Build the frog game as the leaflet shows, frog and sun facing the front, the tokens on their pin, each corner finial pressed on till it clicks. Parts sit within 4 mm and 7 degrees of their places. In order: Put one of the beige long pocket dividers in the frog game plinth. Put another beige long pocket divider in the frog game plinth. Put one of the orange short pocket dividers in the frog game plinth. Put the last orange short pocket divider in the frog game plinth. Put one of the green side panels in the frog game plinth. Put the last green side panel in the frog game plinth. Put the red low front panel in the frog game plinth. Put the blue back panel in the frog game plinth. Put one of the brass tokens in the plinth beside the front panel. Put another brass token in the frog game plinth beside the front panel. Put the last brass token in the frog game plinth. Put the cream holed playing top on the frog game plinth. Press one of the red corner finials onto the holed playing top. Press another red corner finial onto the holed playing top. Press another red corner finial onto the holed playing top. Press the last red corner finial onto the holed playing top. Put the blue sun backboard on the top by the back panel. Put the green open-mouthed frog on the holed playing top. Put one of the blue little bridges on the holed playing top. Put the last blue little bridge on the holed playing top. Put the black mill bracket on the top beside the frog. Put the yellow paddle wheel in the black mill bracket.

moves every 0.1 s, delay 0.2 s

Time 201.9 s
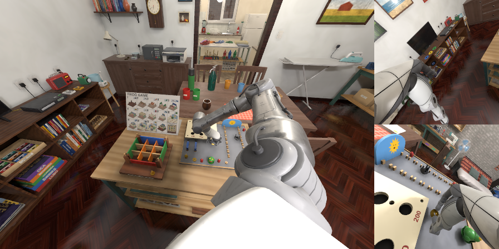C543 R547674391500600500596500472007t517534622i519567623m507547571r489541566e578566365 L376560214500600500585499447104t509510633i525388635m506387635r489387631e404535118 E458542

R486472491e498485502
R477467486500501500500e493484504
R469467482500502499500
R464471479500502499500
R462475478500503500500
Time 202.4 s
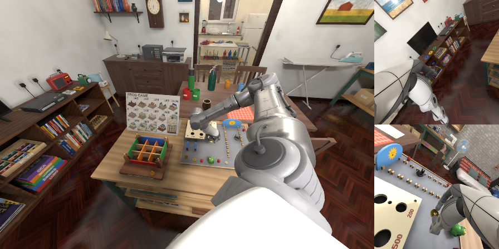C543 R540663388500600501596501472007t517534622i519567623m507547571r489541566e578559365 L376560214500600500585499447104t509510633i525388635m506387635r489387631e404535118 E458542

R462479478500503500500
R462482478500502500500
R463485477500502499500
R462486477500503499500
R461488478500503500500e467502508
